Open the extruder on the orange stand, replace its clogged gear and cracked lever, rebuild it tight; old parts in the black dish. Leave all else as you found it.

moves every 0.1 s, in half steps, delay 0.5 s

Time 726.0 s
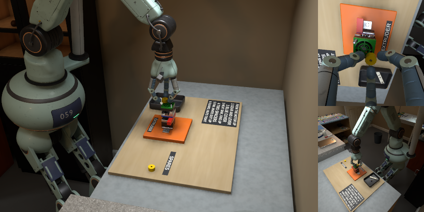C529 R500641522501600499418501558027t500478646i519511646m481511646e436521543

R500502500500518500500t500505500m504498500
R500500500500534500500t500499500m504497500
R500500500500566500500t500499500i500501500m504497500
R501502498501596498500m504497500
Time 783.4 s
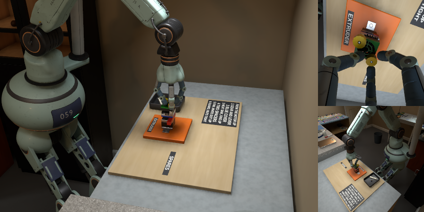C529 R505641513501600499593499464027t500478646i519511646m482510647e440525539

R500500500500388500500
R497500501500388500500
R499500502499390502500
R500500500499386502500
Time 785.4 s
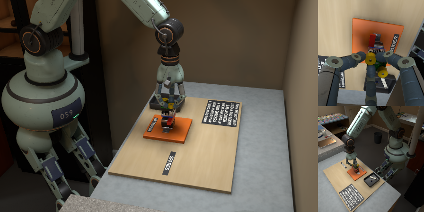C529 R505641513501600500420501561020t500480647i516509646m486508647e440526538

Rm510494494
Rt500509496i490493494
R498500499500504500500
R498500499500508500500
R500498500500518500500
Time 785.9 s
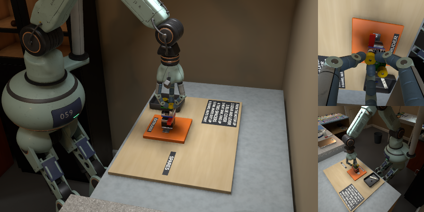C529 R505641513501600500420501561016t500481646i514508646m488507646e440526539

R501500498500530500500t500511495i489492494m512493493
R499500497500550500500t500509496i491493495m510494494
R498498499500568500500t500510496i490492494m511493494
R498500499500576500500t500511495i489491493m512492492
R498500499500578500500t500513494i487490492m514491491
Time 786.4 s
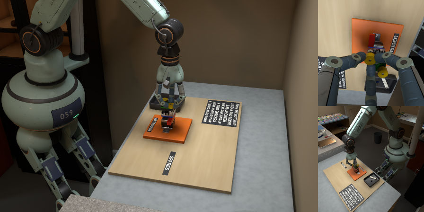C529 R505641513501600500422501563016t500481646i513508646m488507646e440526538

R498498499500576500500m515491491
R498498499500578500500
R497500498500578500500
R496500500500578500500
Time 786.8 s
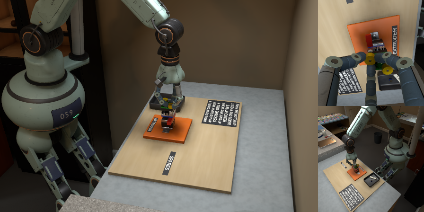C529 R505641513501600500450501586016t500481646i513508646m488507646e440526538

R496498500500578500500
R496498500500576500500
R496498500500578500500
R494498501502578501500i488489492m515489490
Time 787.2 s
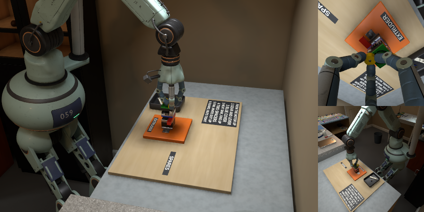C529 R506641513501600500505500600016t500481646i513508646m488507646e440526539

R494500501502578501500
R494500501500578500500
R494498501500576500500
R493498503502576501500
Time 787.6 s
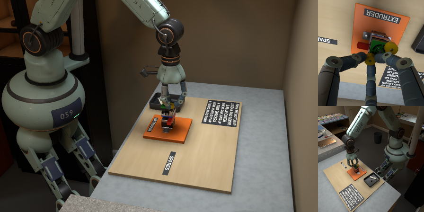C529 R506641513501600499560500580016t500482646i512509646m488508646e440526539

R495498504502576501500
R495498504500578500500
R495498504500578500500t500511495i488487492m516489490
R495498504500578500500
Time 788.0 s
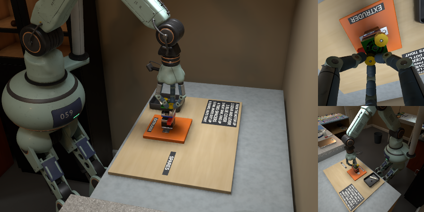C529 R506641512501600499594499533016t500482646i512509646m487508646e440526538

R495498504500578500500
R497498505501576498500
R497500505503578499500
R497498505502578501500
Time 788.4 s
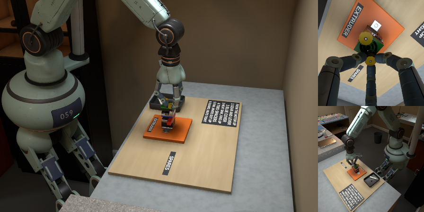C529 R506641512501600499597499476016t500483646i512509646m487508646e440526538

R498498506500578500500
R498498506500576500500
R500498504500576500500
R500500504500578500500i485489490m514486490
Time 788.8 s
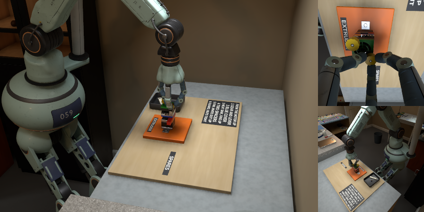C529 R505641512501600499567498426016t500483646i513509646m488508646e440526538

R501498506501578498500
R501498506501576498500i483492490m512485490
R502498504500576500500
R502498504500578500500
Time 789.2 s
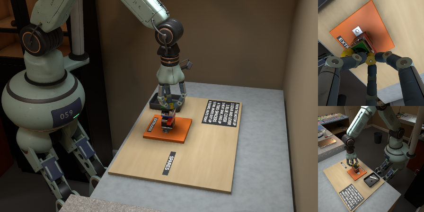C529 R505641512501600499515499401016t500483646i514508646m489509646e440526538

R502498504501578498500i482494490m511485490
R502498504501578498500
R503498502500580500500
R503498502500576500500i481495491m510484491
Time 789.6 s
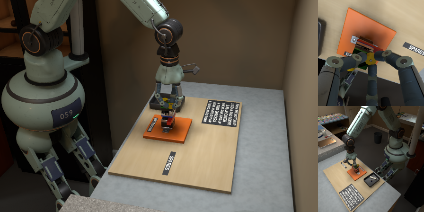C529 R505641512501600499458500409016t500483646i516506646m490509646e440526538

R502498501500558500500
R502498501501536498500i480497491m510483491
R500500500500498500500
hold
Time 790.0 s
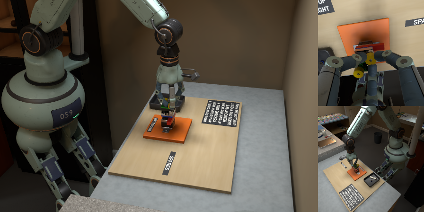C529 R505641512501600500415501447016t500483646i516506646m490509646e440526538

Ri479497490m510483491
hold
hold
hold
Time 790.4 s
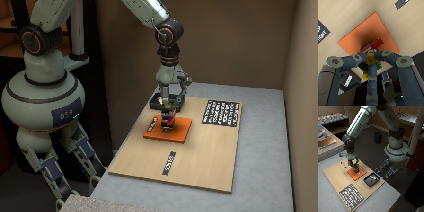C529 R505641513501600500401501487016t500483646i516505646m490509646e440526538

Rt501511495i480498490
hold
hold
hold
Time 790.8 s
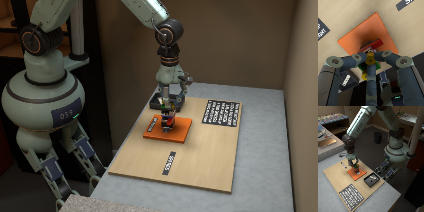C529 R505641513501600500402501481016t500482646i515506646m489508646e440526538

Ri481496491m511486491
Rt500505498i491498496m505493496
Rt500499500i501500500m499500500
R500498500t500498500i502501500m498501500
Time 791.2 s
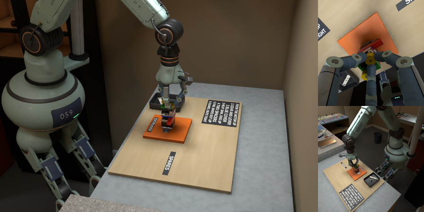C529 R505641513501600500402501481016t500482646i515506646m489508646e440526538

Rt500496500i503503500m496501500
Rt500488500i509507500m487506500
Rt500477500i519513500m477512500
Rt500481500i518512500
Ri512508500m480511501
